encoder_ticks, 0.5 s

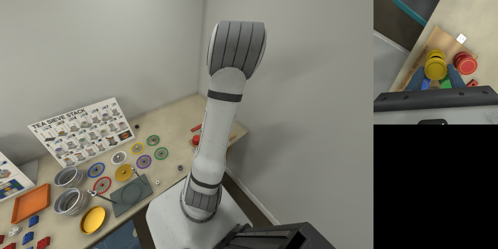R joints 48 18 138 0 24 1, 291 -251 96, 0 1 -100, 75 66 0, 49. Torso joints 485. Base. Head -33 48. Camera -10 107 735, 56 -36 -75, -54 -84 0
2589,2256,3623,2052,2318,2060,49,485,0,0,2048,1676,2598

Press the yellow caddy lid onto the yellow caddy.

2590,2306,3631,2058,2254,2058,38,486,0,0,2048,1676,2598
